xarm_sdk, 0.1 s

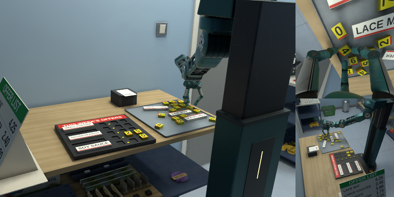R 524 -309 826, 0 0 -100, 73 68 0, 41, tips 0 -29 153, 25 14 153, -25 14 153. Base. Camera -674 781 1377, 79 -52 -32, -54 -84 5
arm.set_servo_cartesian([523.7, -308.8, 826.0, 179.8, 0.1, 133.0])
arm.set_gripper_position(238)
arm.move_thumb(0.0, -29.3, 152.5)
arm.move_index(25.1, 14.5, 152.6)
arm.move_middle(-24.9, 14.4, 152.7)
base.move(0.0, 0.0, 0.0)

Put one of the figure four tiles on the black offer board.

arm.set_servo_cartesian([524.8, -309.1, 822.9, 179.9, 0.3, 132.9])
arm.set_gripper_position(240)
arm.move_thumb(0.0, -28.9, 152.3)
arm.move_index(25.1, 14.9, 152.7)
arm.move_middle(-25.0, 14.8, 152.8)
